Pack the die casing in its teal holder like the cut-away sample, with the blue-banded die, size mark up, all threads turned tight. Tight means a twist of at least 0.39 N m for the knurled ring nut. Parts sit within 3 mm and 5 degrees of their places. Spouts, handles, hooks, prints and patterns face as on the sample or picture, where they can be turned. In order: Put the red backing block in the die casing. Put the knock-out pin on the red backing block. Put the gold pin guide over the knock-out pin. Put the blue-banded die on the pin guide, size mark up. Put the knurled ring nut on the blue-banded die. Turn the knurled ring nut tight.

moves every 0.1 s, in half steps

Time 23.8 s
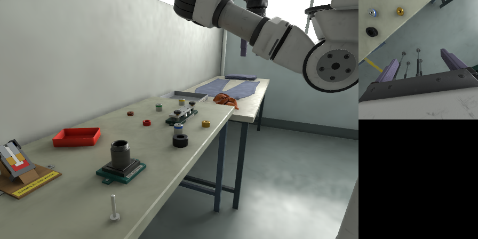C519 R572508470500600501572500569110e510470408

R500500500500500500460
R491504501500498500460
R477512504500496500460
R457524506498492499500
R438532509498490499460
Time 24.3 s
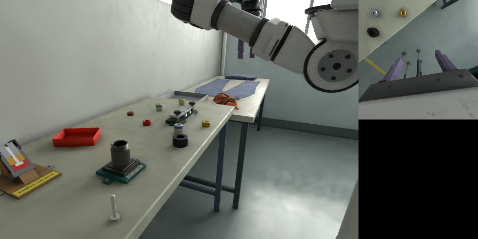C519 R568510471500600500570500571084e508472406

R421542514500488500500
R410548515502486501500
R403552517500486500500
R400552518500486500500
R400552518500486500500
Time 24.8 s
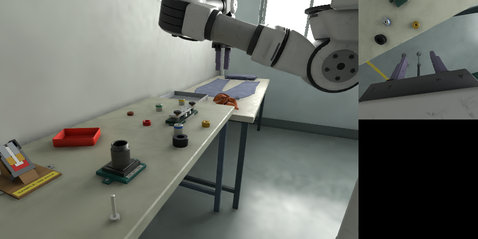C519 R543523475501600500560500580058e500480398

R401552516500486500500
R399552515499486502500
R401552516501488503500
R401552516502488501500
R401552516502486501500
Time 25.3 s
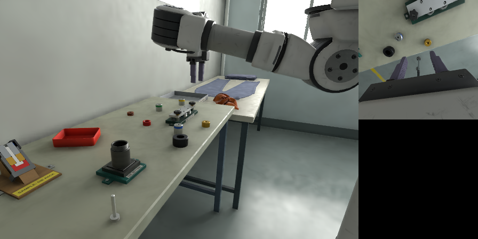C519 R518536479501600500551500586058e496489392

R400552518500486500500
R402552519500486500500
R402552519499486502500
R401552516501486503500
R401552516502488501500
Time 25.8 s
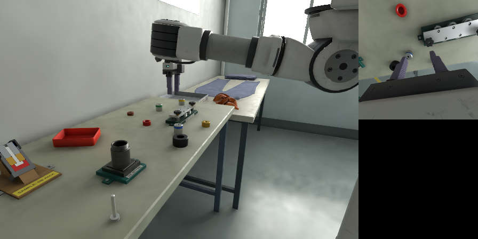C519 R493550484500600500540500592058e495496393

R401554516502488501500
R402552519502486501500
R402554519501486503500
R409558517499486502500
R423568514500488500500
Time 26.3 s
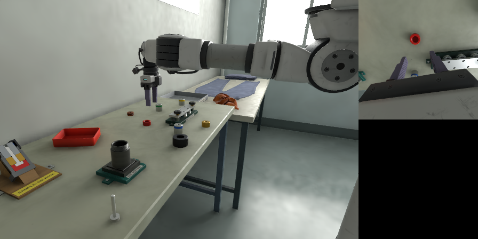C519 R469564487500600499529500596058e497504401

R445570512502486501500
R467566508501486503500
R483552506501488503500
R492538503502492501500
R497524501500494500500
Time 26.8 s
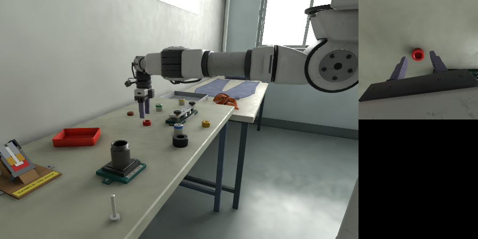C519 R462578489500600500520500598058e500512406

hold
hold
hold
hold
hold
